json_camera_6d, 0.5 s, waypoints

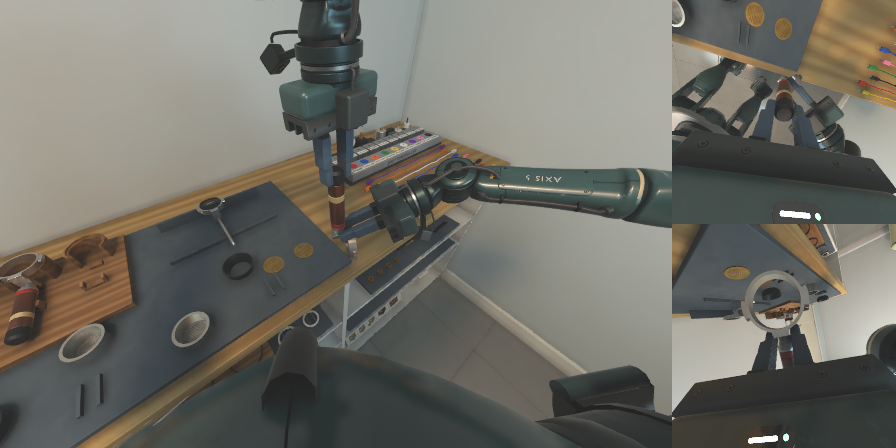R 16 11 424, -89 41 21, 15 69 -71, 20. L -1 -77 333, 4 71 71, 74 -50 45, 25. Base. Camera 456, 0 -72 -70
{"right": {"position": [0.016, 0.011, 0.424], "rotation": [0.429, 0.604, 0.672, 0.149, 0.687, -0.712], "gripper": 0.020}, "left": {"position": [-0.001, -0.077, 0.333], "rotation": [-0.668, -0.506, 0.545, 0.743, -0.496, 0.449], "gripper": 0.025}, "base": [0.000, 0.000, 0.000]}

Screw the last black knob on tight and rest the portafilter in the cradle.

{"right": {"position": [0.016, 0.011, 0.424], "rotation": [0.429, 0.601, 0.674, 0.150, 0.689, -0.709], "gripper": 0.000}, "left": {"position": [-0.001, -0.077, 0.333], "rotation": [0.317, -0.682, 0.659, 0.947, 0.193, -0.257], "gripper": 0.000}, "base": [0.000, 0.000, 0.000]}
